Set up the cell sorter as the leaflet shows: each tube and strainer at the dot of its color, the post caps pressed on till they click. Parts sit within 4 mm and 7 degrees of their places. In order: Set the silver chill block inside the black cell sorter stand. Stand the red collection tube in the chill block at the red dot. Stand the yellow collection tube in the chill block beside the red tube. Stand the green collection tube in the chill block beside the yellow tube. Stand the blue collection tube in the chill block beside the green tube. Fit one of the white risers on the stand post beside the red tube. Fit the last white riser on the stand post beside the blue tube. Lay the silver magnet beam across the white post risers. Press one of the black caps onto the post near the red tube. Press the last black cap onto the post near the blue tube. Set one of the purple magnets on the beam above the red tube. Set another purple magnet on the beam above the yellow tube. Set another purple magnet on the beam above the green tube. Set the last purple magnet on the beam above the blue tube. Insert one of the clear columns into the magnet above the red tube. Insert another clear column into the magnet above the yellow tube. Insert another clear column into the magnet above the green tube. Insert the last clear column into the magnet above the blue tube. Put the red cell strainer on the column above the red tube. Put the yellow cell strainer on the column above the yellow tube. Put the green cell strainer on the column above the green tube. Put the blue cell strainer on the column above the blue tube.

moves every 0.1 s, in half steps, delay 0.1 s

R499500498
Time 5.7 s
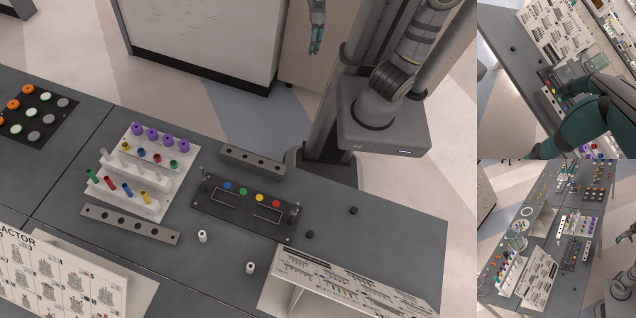C559 R557665447500600500489500401081t513490603i520589604m505590605e630625448

hold
Ri501500500
Rm501500500
Ri502500500m502500500
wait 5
R499502498
R499512498e500514500
R499528498e500530500
R499546498e500546500
R498560496e500552500
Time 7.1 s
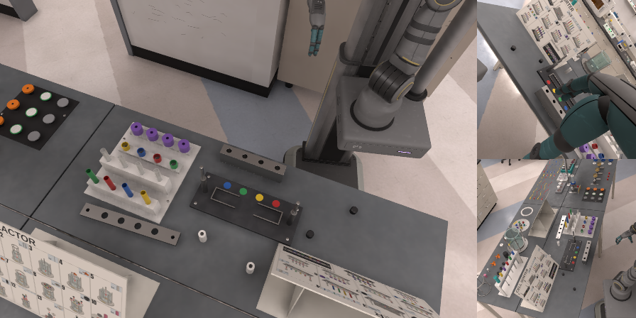C559 R557667447500600500489500401081t513490603i520589604m505590605e630626448

R498566496e501554502
R499562498e501554502
R499556498e500554500
R499552498e500554500
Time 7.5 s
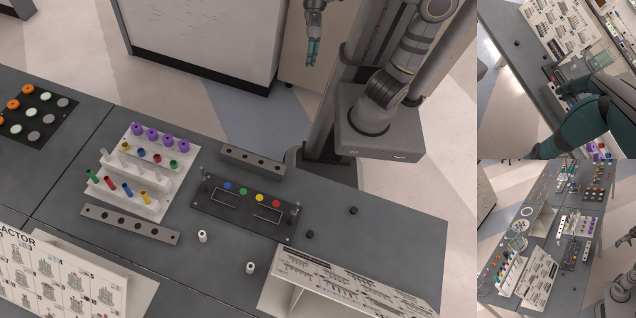C559 R557677447500600500489500401081t513490603i520589604m505590605e630635448

R498552496e500554500
R499552498e500554500
R499554498e500554500
R499554498e500554500
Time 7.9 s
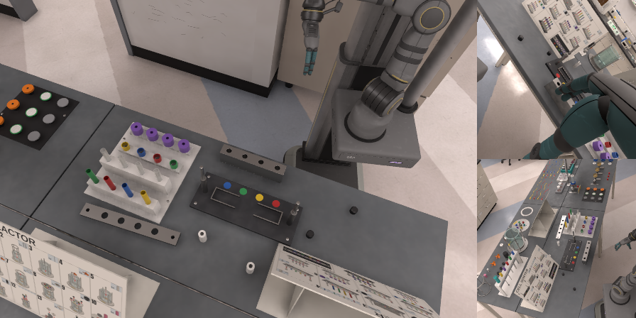C559 R557686447500600500489500401081t513490603i520589604m505590605e631644448

R499552498e500554500
R499552498e500554500
R499546498e500554500
R499538498e499552498
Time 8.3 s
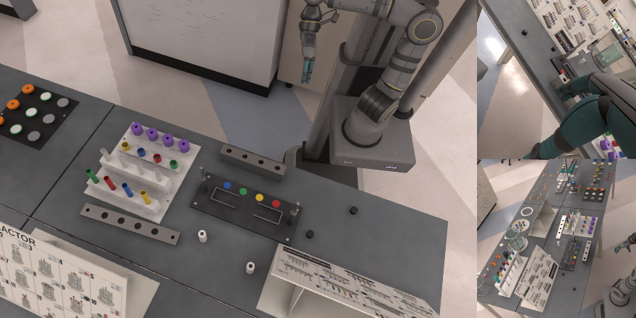C559 R557695447500600500489500401081t513490603i520589604m505590605e631653448

R499522498e499536498
hold
hold
hold
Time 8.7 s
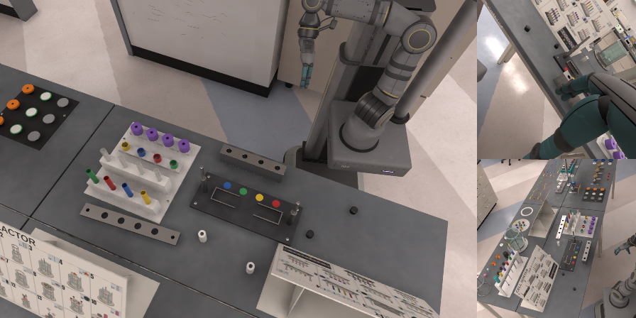C559 R557700447500600500489500401081t513490603i520589604m505590605e630660448

hold
B500497499
B500491497
B500482495
B500473493
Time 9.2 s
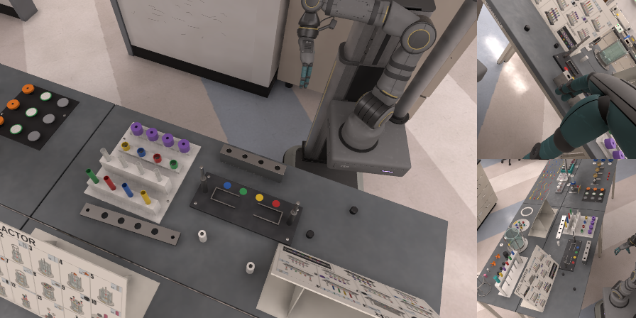C559 R556700447500600500488500401081t513490603i520589604m505590605e629660448

B499464490
B499457488
B499450486
B499443484
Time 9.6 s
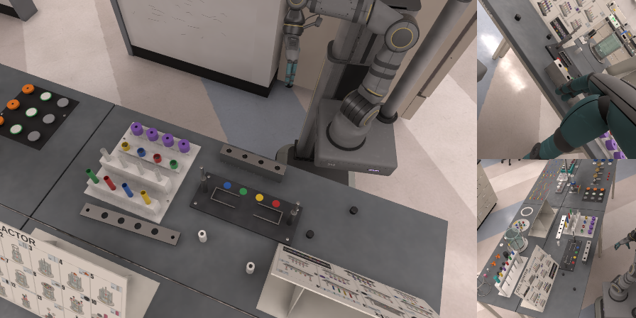C559 R543700451500600500486500401081t513490603i520589604m505590605e616660450

B498437482
B498432481
B498429480
B498425479
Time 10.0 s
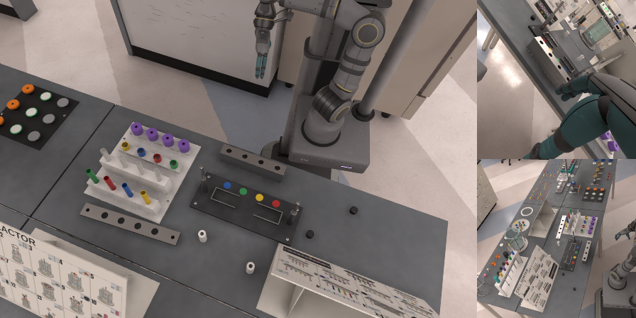C559 R520700458500600500481500402081t513490603i520589604m505590605e593660453

B498423478
B498422478
B498422478
B498422478
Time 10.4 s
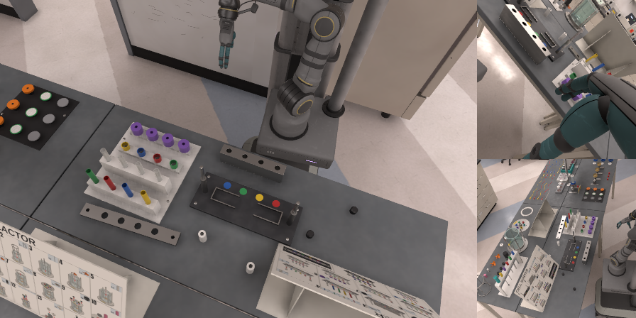C559 R491700468500600500476500403081t513490603i520589604m505590605e563660459

B498424479
B498427480
B498431481
B498436482
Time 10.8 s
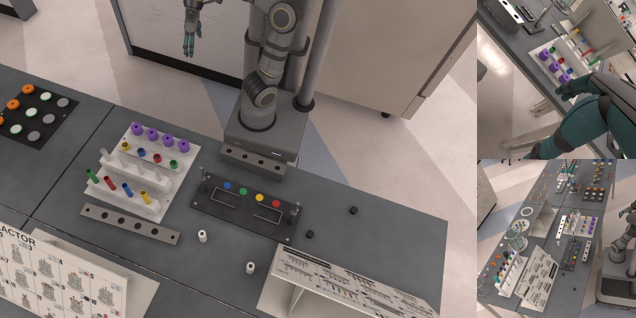C559 R462700480500600500470500405081t513490603i520589604m505590605e535660467

B499441483
B499447485
B499454487
B499462489
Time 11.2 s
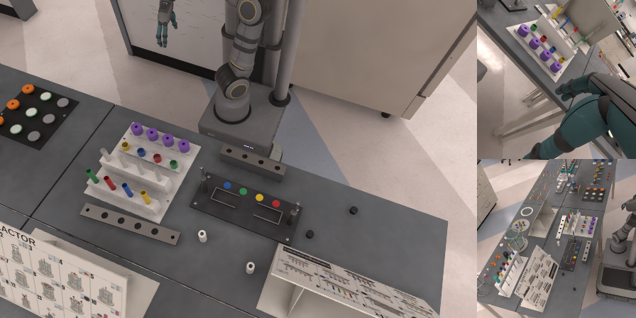C559 R440700491500600500465500406081t513490603i520589604m505590605e512660474

B499471491
B500479494
B500487497
hold
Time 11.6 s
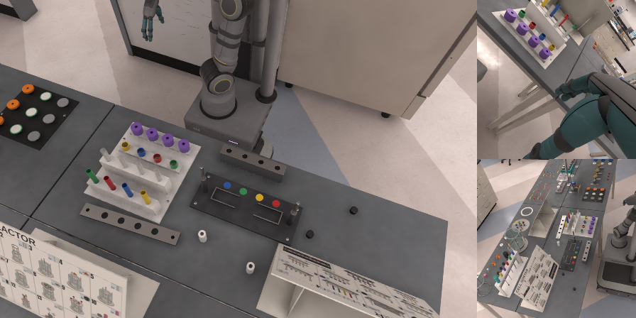C559 R429700497500600500463500407081t513490603i520589604m505590605e500660479

hold
hold
hold
hold
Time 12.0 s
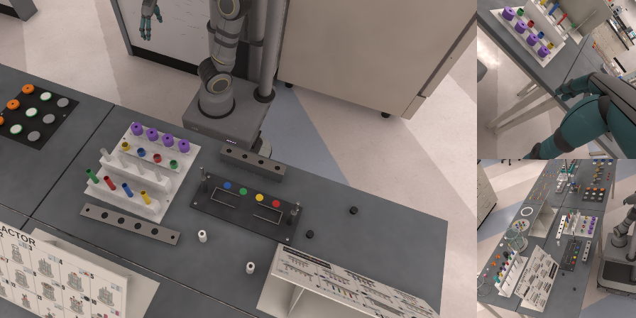C559 R428700498500600500463500407081t513490603i520589604m505590605e499660479

hold
R498500494
R491500484502500495500
R484500466504498490500e493498503
R472500442508498482500e487498505
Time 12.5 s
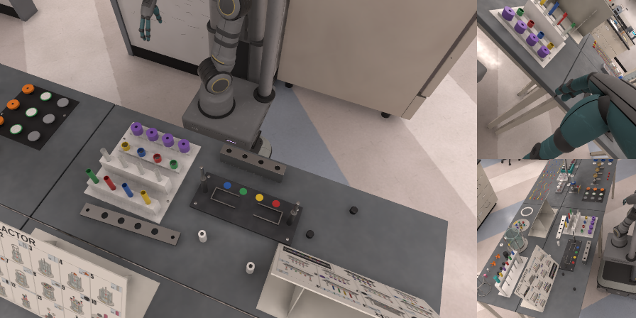C559 R428700497501600500463501407081t513490603i520589604m505590605e499660479

R466500417512498478500e485498511
R462500390519498473500e480498508
R465500363525498472500e475498508
R473502338531500474500e473498507
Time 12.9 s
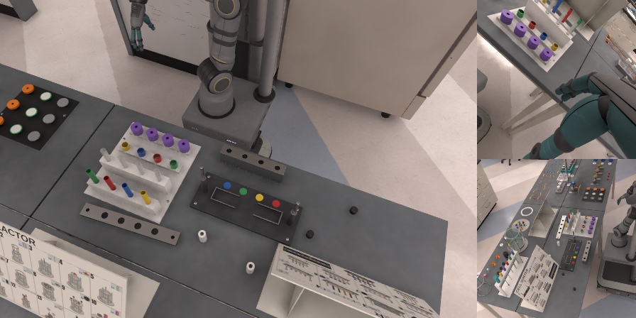C559 R423700483514599508465513407081t513490603i520589604m505590605e496659480

R488502317535502481500e472496505
R509502300537504489500e471496503
R533500285536504498500e470496501
R564500277533506508500e470498500
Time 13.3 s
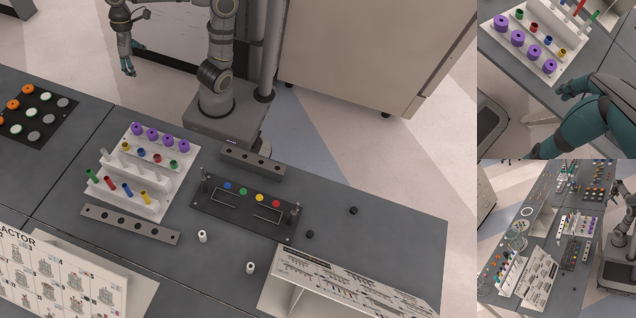C559 R421700454525593528467536413081t513490603i520589604m505590605e491658481

R597502277527506519500e471498499
R630502285516506528500e473498498
R660502300503504533500e478498498
R687500324490502534500e480498498
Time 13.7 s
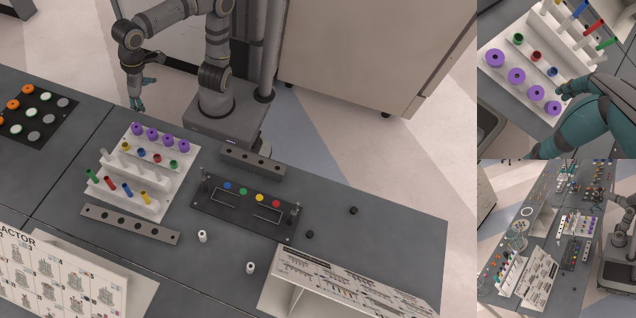C559 R436700418517589542460545420081t513490603i520589604m505590605e486658480

R709500352478500531500e481498497
R722500383469496524500e482500499
R725498416462492518500e485500500
R721498448461490510500e486500502
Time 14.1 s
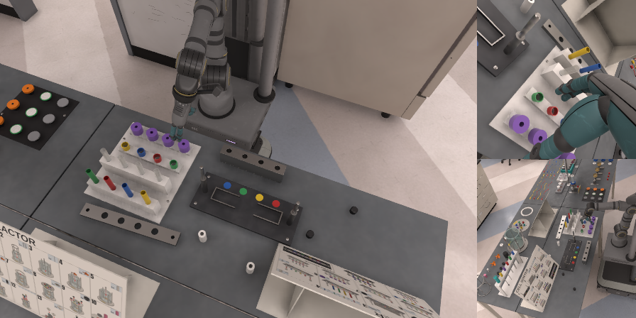C559 R470700393500595532453528416081t513490603i520589604m505590605e483657479

R706496476460488501500e487500501
R685496498464488495500e488500503
R656496512468488491500e490502502
R624496518475490491500e492502501
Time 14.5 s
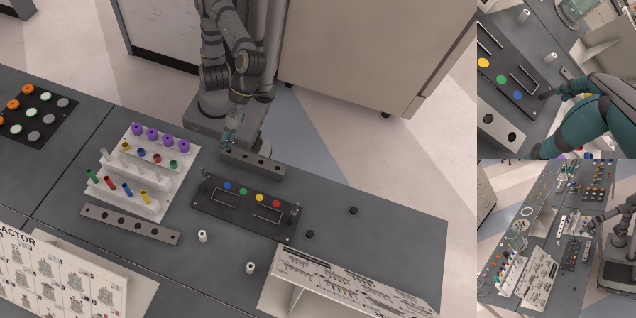C559 R507700388496600508459506409081t513490603i520589604m505590605e480657479

R587498516482492492500e494502500
R552498511489494494500
hold
hold
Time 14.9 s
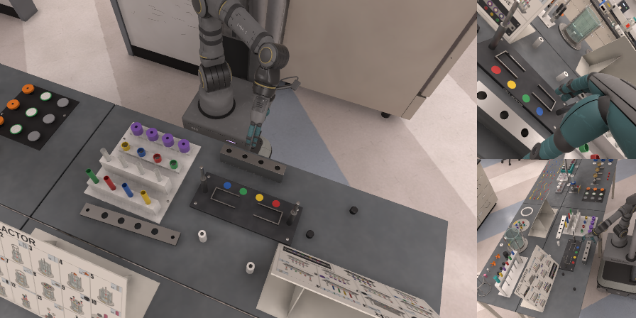C559 R518700390499600500463500407081t513490603i520589604m505590605e480658479

hold
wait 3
R496498500
hold
hold
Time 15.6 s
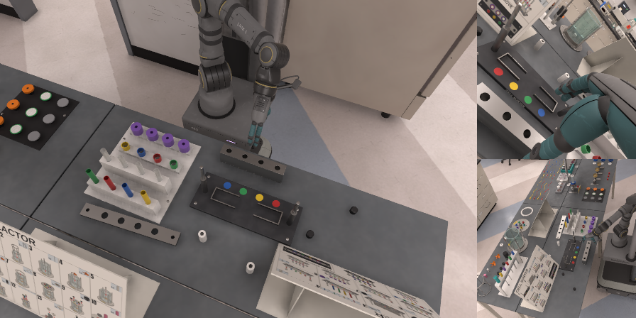C559 R519700390500600500463500407081t513490603i520589604m505590605e480658479

R497500497
hold
hold
hold
R496518495t500503501i500494501m500496500
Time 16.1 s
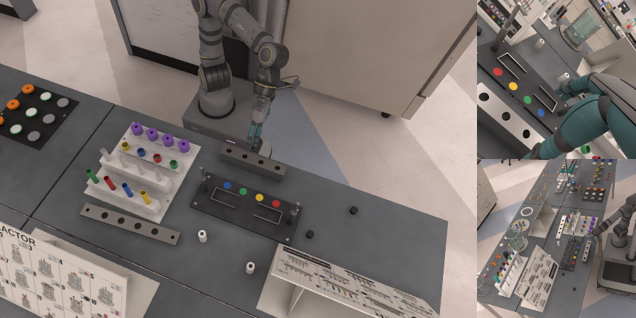C559 R519700390500600500463500407081t513490603i520589604m505590605e480658479

R494542490t500509501i500488501m500491500
R491574482t500511501i500488501m500488500
R491598478t500506500i500496500m500490500
R490608476t500504500i500497500m500495500
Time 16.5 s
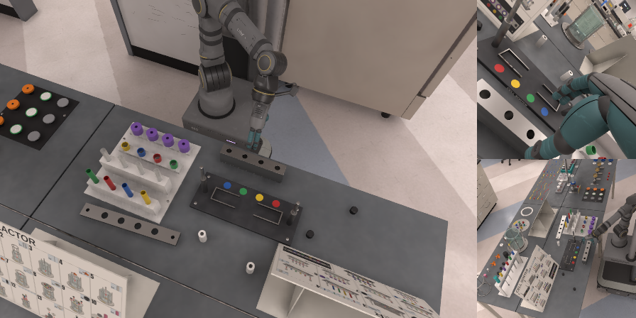C559 R518707388500600500463500407067t513499605i520577606m505580605e480658479

R491606478t500501500i500501500m500499500
R491586482t500510501i500495500m500496500
R493564488t500502500i500499500m500499500
R495536493t500507500i500497500m500496500
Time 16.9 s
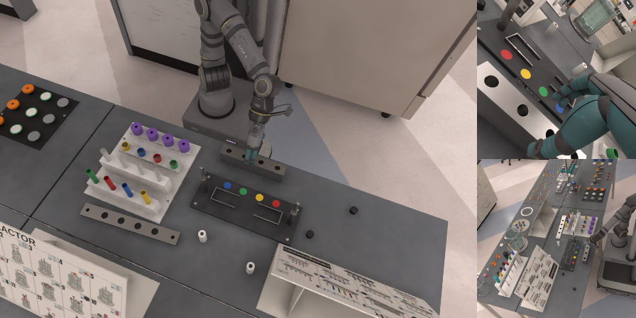C559 R517724385500600500463500407058t513504605i520575606m505575605e482657474

Rt501517499i500492500m500491499
Rt500498500i500501500m500501500
R497500499502500499500
hold
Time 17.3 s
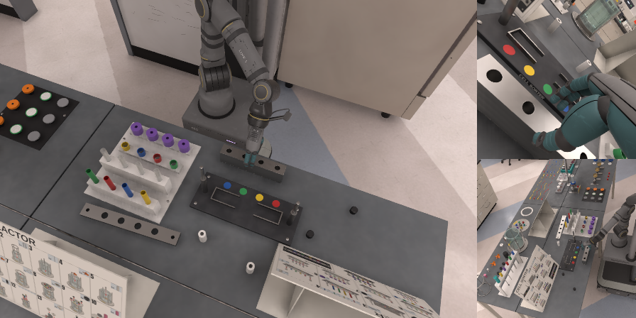C559 R516727384500600500463500407048t513511605i520572606m505572605e483656473

hold
hold
R499516498
R499532498
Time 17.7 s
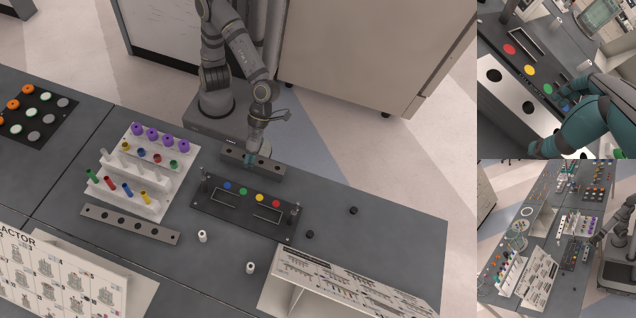C559 R516727384500600501463501407059t513504605i520575606m505575605e483656473

R498544496
R497542497498500501500
R497528499
hold
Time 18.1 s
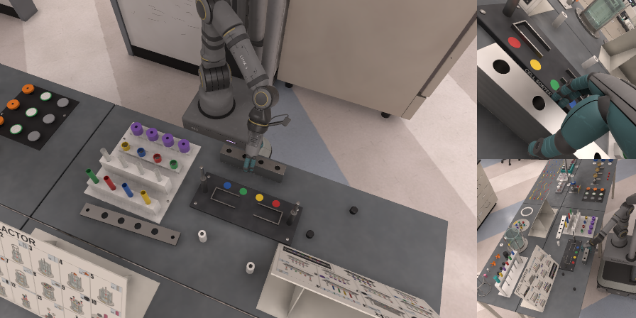C559 R516734384500600500463500407059t513503605i520575606m505575605e484656470

hold
hold
hold
Rt501511500i498488500m498487500
Rt503524500i499485501m498487502
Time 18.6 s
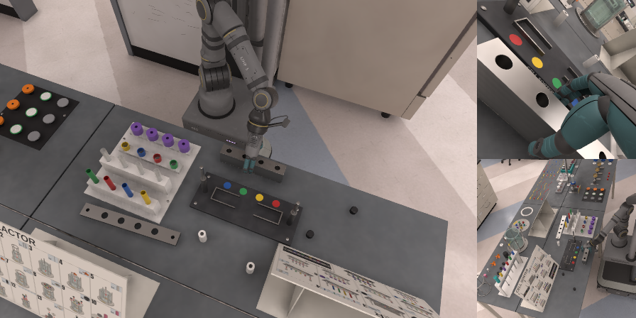C559 R516735384500600500463500407059t513504605i520575606m505575605e484656470

Rt503531498i499480498m498482498
Rt503528496i499481496m500482495
Rt503533491i499479494m501481493
Rt503534490i499479493m501480491
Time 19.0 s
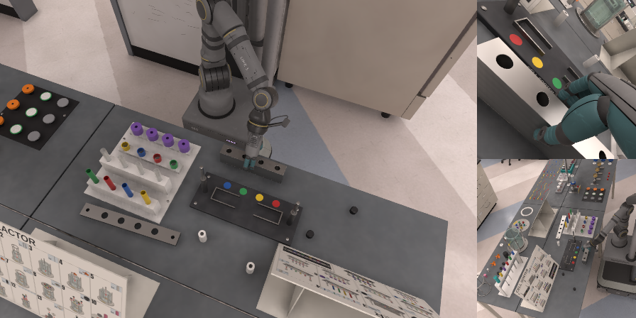C559 R516735384500600500463500407031t515518606i519561606m503561606e484656470

Rt502534490i499479493
Rt500535490m500481491
R499500498t499535490
hold
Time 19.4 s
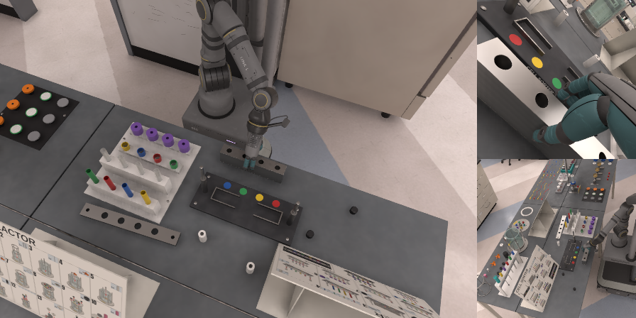C559 R516735384500600500463500407030t514517607i520559605m502559605e484656470

hold
R497496499
R497490499
R497482499
R498472496500500500500
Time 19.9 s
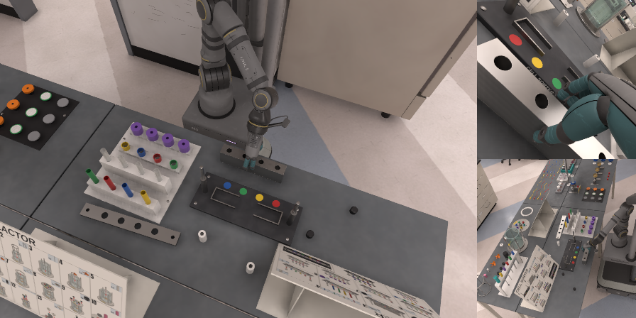C559 R516735384500600501463501407030t513517607i520559605m502559605e484656470

R497464488
R495458478503500497500
R492452464
R492452454507500497500
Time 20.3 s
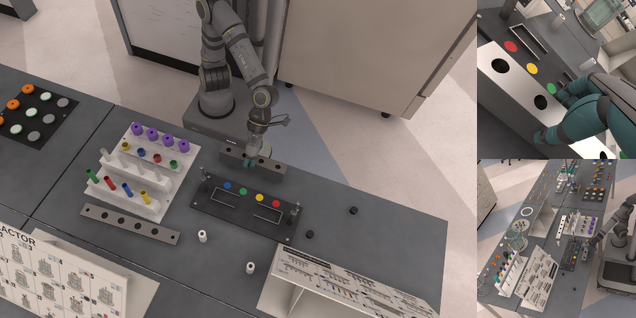C559 R516730382501600501463501407030t513516607i520559605m502559605e484656470

R491454441507500497500
R491460435509500496500
R487466425509500496500
R485468422511500495500
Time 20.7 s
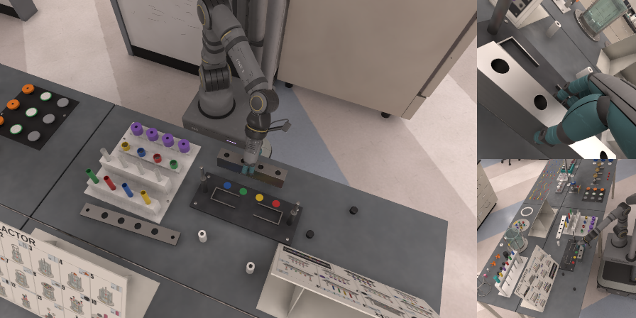C559 R515724372502600506463507407030t512516607i520559605m502559605e485656464

R486474419511500495500
R487478421510500494500
R487486427508500494500
R488490434508500494500
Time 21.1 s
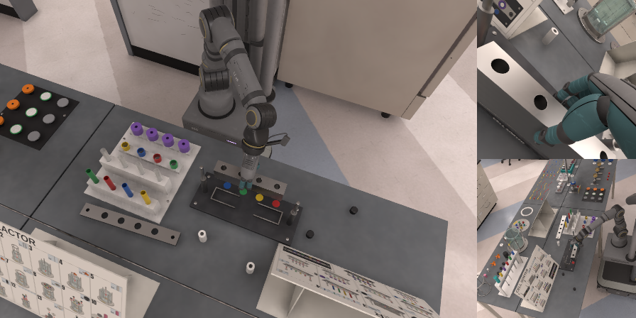C559 R513721359505599513463514408030t512516607i520559605m502559605e487657452

R490496444507500497500
R491500452506500498500
R491506463504500498500
R493510473503500497500
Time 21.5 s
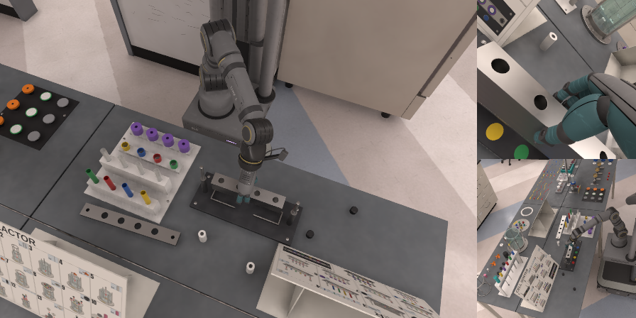C559 R511722350507598518463519409030t512517607i520559605m502559605e488660441

R496510484
R497506493
R498502496
hold
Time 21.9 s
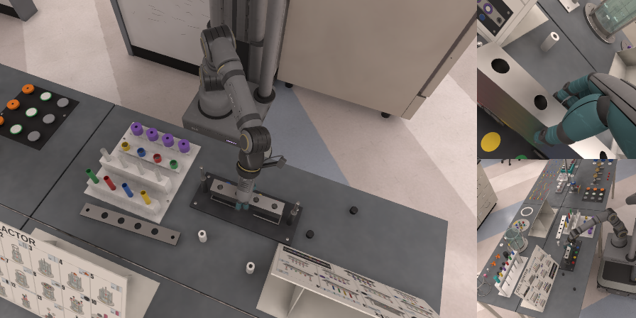C559 R511724347508598519464520409030t512517607i520559605m502559605e488662437

R498494501
hold
hold
hold
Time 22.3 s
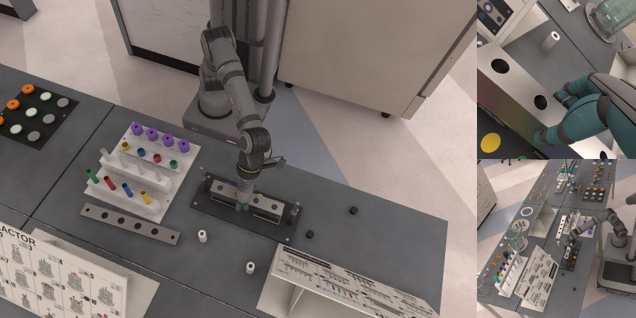C559 R511725347508598518464520409030t512516607i520559605m502559605e488662437

hold
hold
R499492503
hold
hold
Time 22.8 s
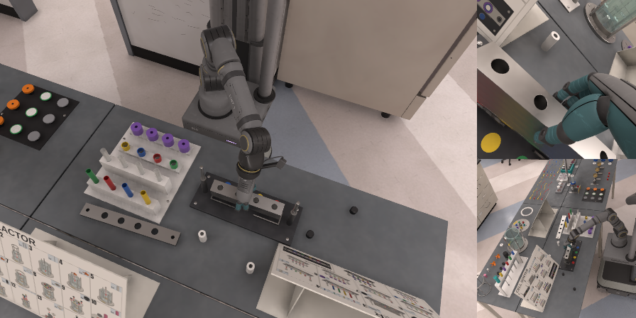C559 R511725347508598518464520409030t512517607i520559605m502559605e488662437

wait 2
R496494502505504502500
R494500502510506503500
R494504502510506503500
R494508502
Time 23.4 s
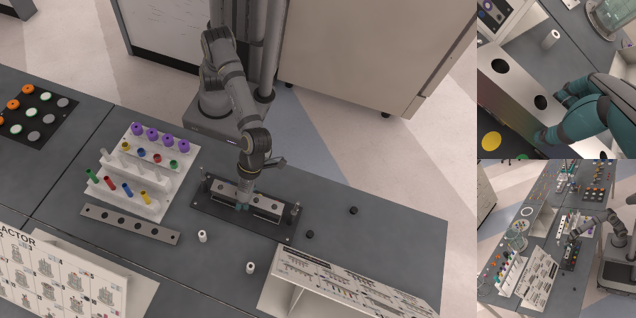C559 R511725347507598520462522410030t512517607i520559605m502559605e489663436

R498508501
R500506500
R504502498
R507500497
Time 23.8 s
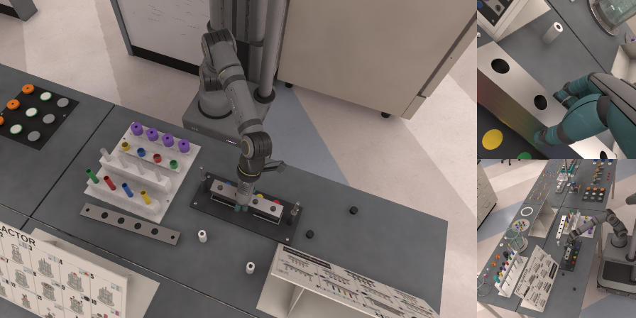C559 R511728348507597523461524411030t512517607i520559605m502559605e489663435

R506498498499500498500
R502500499498500494500
R496500502497500493500
R494500500497500493500
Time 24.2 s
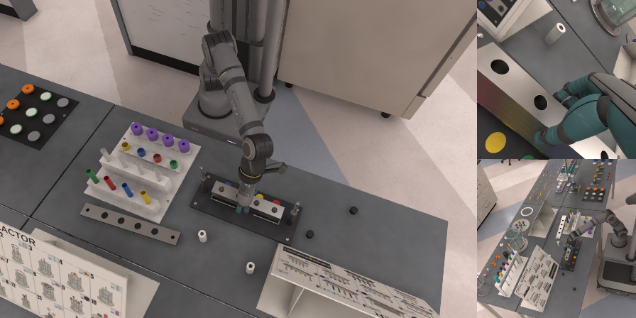C559 R512729347508597522461523411030t512517607i520559605m502559605e489664434

R494498496
R493496492
R493494492497500499500
R493494494493500503500
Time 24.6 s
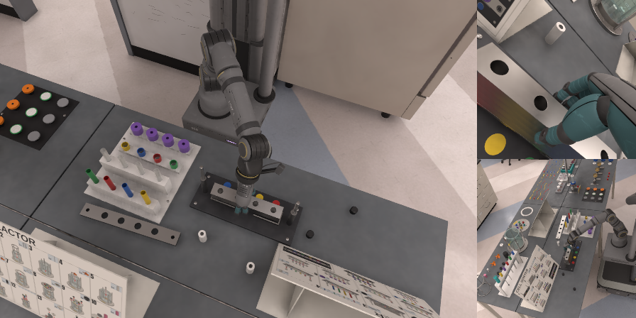C559 R511730347511597521461524411030t511516607i520559605m502560605e489663434

R497496503485500506500
R500498511478500509500
R502502516473500509500
R503504518473500509500
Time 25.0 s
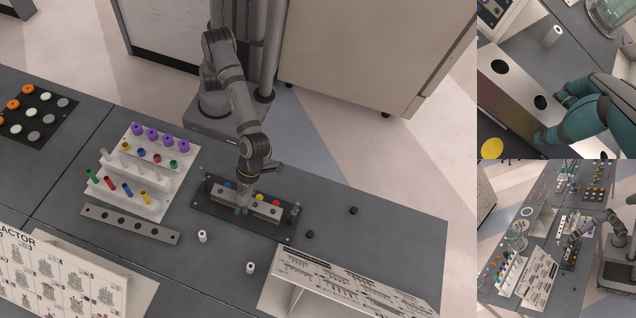C559 R511731346508599515461517410030t512516607i520558605m502559605e489662437

R502502514
R501498508491498504500
hold
hold
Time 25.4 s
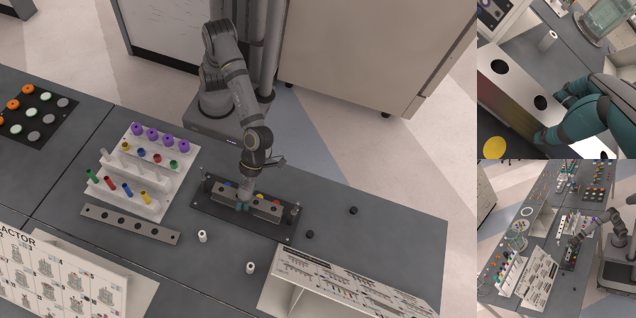C559 R511732348504600503461504408030t512516607i520558605m502559605e489660442

hold
R498500501t500519497i499490497m501491496
R496498502t500499500i500499500m500499500
Ri500501500m500501500
R498494501t500499500i500502500m500501500
R498484501t500499500i500502500m500502500
R496470502t500498500i500502500m500502500
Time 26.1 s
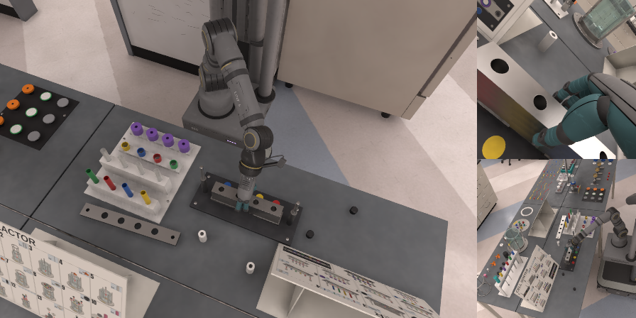C559 R511731348504600503461504408035t512514607i520561605m502561605e489660442

R491450499500502500500t500485498i500501500m503502500
R479434496t500491499i499505500m503505500
R447430487t501501500i499502500m503501499
R414434479500502500500t500495498i500509500m501508500
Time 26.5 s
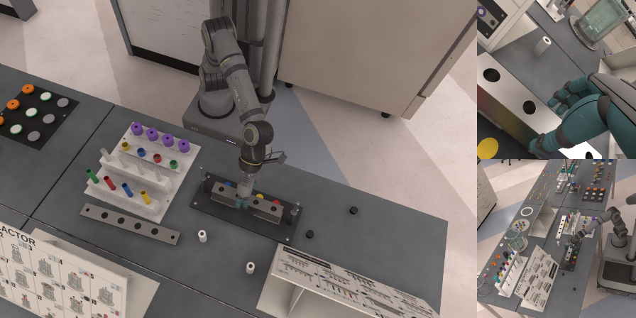C559 R510725348504600502460504408047t512504606i520563605m504564605e489659444

R386444475499504503500t500500498
R372454477t500494499i500503500m500503500
R365462482499504503500t501509501i500493499m500494499
R362468485t501523499i499486498m500487497
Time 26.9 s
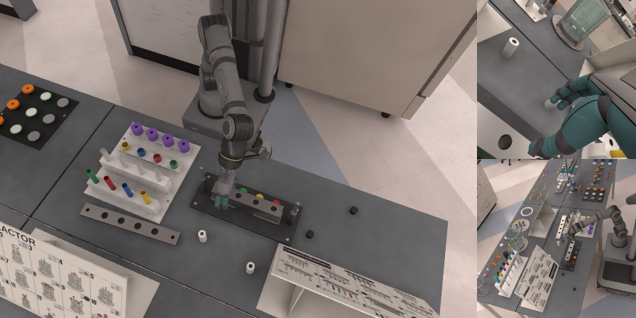C559 R494715345503600502459503409054t512504605i520571606m505571605e485659445

R360472490498504501500t502532496i499485497m500485496
R362474496498504501500t501522496i499492499m500492498
R361476503499506503500t499488500i501510502m500509503
R361480509t499477501i501516502m500516503
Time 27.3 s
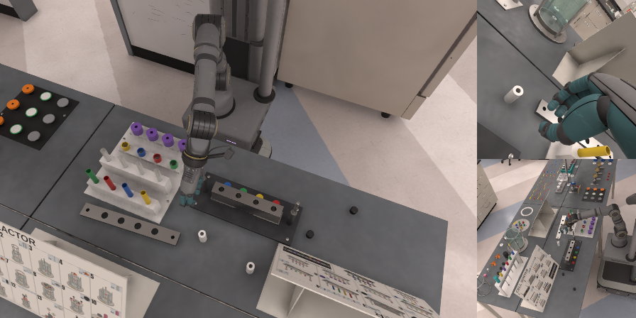C559 R472710343503600501457502410013t514530603i519555603m505556602e482659445

R360482516499504503500t499478501i501514501m500513502
R362486522499504503500
R362488528
R364492532499504503500
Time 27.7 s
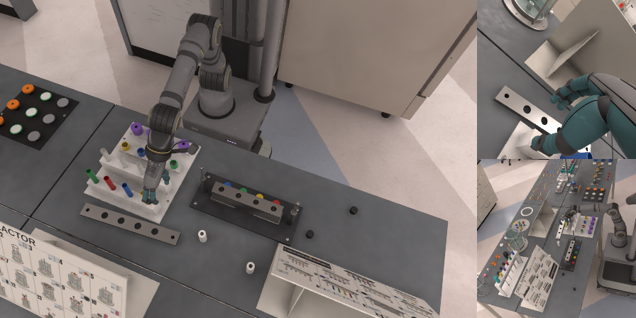C559 R449707345501600501455502411050t513508604i520571605m505571605e478659445

R364496538498504501500
R367502544498506501500
R376510546
R393516544501504502500
